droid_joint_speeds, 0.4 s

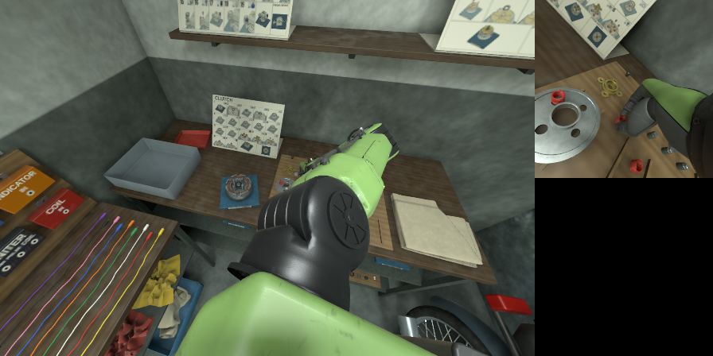R joints -56 67 73 -19 121, 149 -672 35, 0 0 -100, 44 -90 0, 4, tips 15 34 125, 16 61 126, 7 44 67, -10 41 60. Torso joints 878. Base. Head -66 52. Camera 81 -69 776, 25 -56 -79, -91 -41 0

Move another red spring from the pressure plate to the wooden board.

[0.01, -0.01, 0.00, -0.01, -0.01, 1.00, 0.000, 0.000, 0.000, 0.000, 0.000, 0.000, 0.000, 0.000, 0.000, 0.000, 0.000, 0.000, -0.010, 0.000, 0.000, 0.000, 0.00, 0.00]
